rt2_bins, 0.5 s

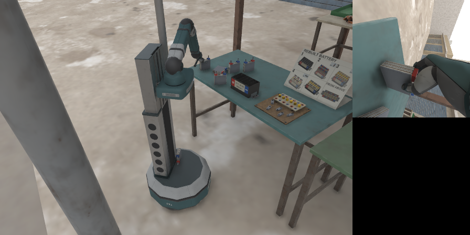R 104 693 919, 55 51 -66, -69 73 0, 22, tips 17 27 125, 23 64 126, 5 65 125. Base. Camera 550 -1361 1919, -28 74 -61, 95 29 -9

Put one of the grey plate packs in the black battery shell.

0 132 144 128 127 128 127 236 128 128 128 128 128 128 128 128 128 128 128 128
